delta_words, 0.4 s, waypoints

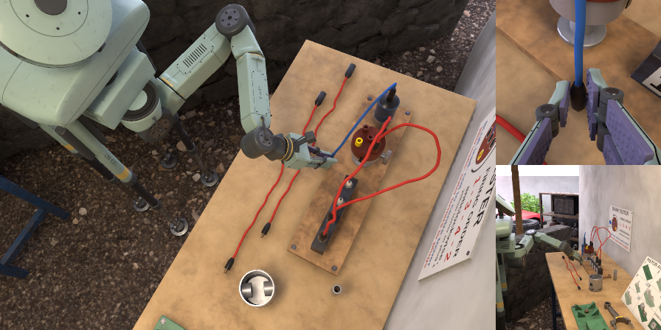R 103 1101 466, 75 66 6, 17 -11 -98, 16. Camera 1145, -10 92 38, 99 11 0

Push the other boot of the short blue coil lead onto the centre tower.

R right 21 up 135 away 31 tipaway 1 cw 24 tipright 12 close 8
